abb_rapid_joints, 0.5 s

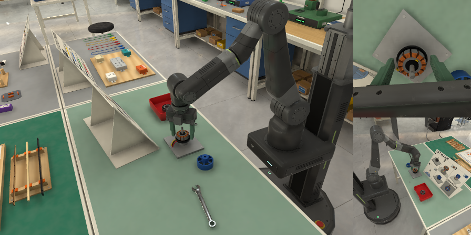R joints 2 29 89 0 62 -49, 518 -78 53, 0 0 -100, -74 67 0, 68. Torso joints 307. Camera 834 759 749, -28 -78 -56, -92 38 -7
MoveAbsJ [1.6,28.9,88.8,0.0,62.4,-49.2], vmax, fine, tool0;
g_MoveTo 68.3;
Set_torso [307.1];

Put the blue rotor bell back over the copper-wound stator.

MoveAbsJ [1.5,27.5,87.1,-0.2,65.6,-50.3], vmax, fine, tool0;
g_MoveTo 78.2;
